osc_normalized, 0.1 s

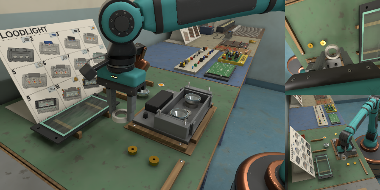R 441 662 107, 0 -1 -100, 95 31 0, 47. Camera 86 911 388, 66 -59 -47, -65 -76 4

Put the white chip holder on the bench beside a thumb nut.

[0.007, 0.051, -0.103, 0.000, 0.000, 0.000, 0.33]
